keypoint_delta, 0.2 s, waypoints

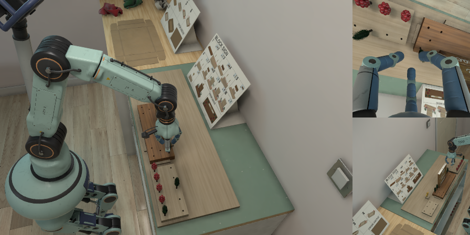R -14 871 641, 2 100 1, -2 -1 100, 33, tips 0 -24 147, 21 13 147, -21 12 146. Base. Camera 1033, 2 74 67, 100 -2 0

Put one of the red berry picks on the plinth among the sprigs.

R487503443503500505515500495t500500500i500500500m500500500 B500500500
